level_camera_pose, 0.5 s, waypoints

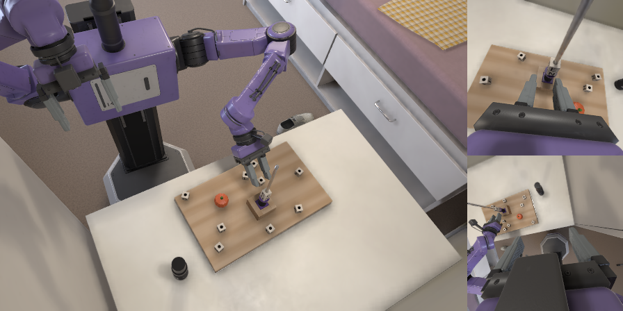R -236 569 408, 25 92 -30, -90 10 -43, 94. L 155 903 440, 40 69 -61, -84 0 -54, 34. Base. Camera 1042, 7 87 49, 100 -8 0
R441642352525592470410510457094 L539726360540569439416500446034 B500500500

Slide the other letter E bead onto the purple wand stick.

L543743370544569443420501440034
